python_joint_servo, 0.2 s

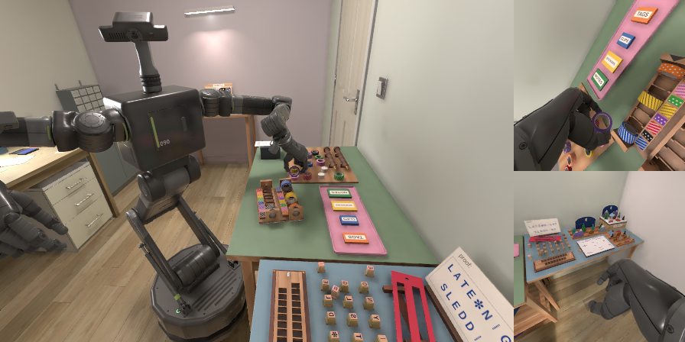R joints 55 112 -45 119 110 -46 35, 379 -414 284, 12 45 -88, 97 -26 0, 21, tips 15 21 125, 15 71 125, 6 43 75, -10 40 66, -21 39 60. L joints 76 57 -78 122 51 -107 81, 412 298 110, -27 19 -94, -86 -48 15, 24, tips 15 -19 124, 15 -71 125, 7 -45 62, -10 -43 56, -22 -42 51. Torso joints 263. Base. Camera 847 -412 547, -59 66 -46, 76 64 -6
right.servo_j([0.967, 1.954, -0.790, 2.072, 1.926, -0.802, 0.612])
right.gripper.move(0.021)
right.move_thumb(0.015, 0.021, 0.125)
right.move_index(0.015, 0.071, 0.125)
right.move_middle(0.006, 0.043, 0.075)
right.move_ring(-0.010, 0.040, 0.066)
right.move_little(-0.021, 0.039, 0.060)
left.servo_j([1.327, 0.991, -1.366, 2.123, 0.885, -1.870, 1.407])
left.gripper.move(0.024)
left.move_thumb(0.015, -0.019, 0.124)
left.move_index(0.015, -0.071, 0.125)
left.move_middle(0.007, -0.045, 0.062)
left.move_ring(-0.010, -0.043, 0.056)
left.move_little(-0.022, -0.042, 0.051)
torso.move(0.263)
base.move(0.000, 0.000, 0.000)

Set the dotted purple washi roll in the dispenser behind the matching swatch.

right.servo_j([0.968, 1.953, -0.793, 2.071, 1.927, -0.801, 0.610])
right.move_thumb(0.014, 0.022, 0.125)
right.move_index(0.016, 0.071, 0.125)
left.servo_j([1.497, 0.779, -1.587, 2.005, 0.962, -2.022, 1.582])
left.gripper.move(0.009)
left.move_thumb(0.016, -0.035, 0.121)
left.move_index(0.017, -0.056, 0.121)
left.move_middle(0.007, -0.044, 0.063)
left.move_little(-0.021, -0.042, 0.051)
